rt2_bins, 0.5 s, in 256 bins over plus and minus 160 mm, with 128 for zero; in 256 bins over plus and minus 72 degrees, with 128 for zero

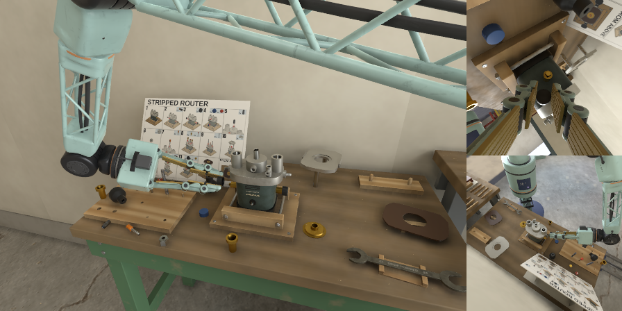R 734 88 876, -41 -85 -33, 52 -51 68, 25. Base. Camera 140 341 1276, 78 -43 -45, -50 -86 -6

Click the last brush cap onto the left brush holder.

0 146 115 109 128 125 124 233 128 128 128
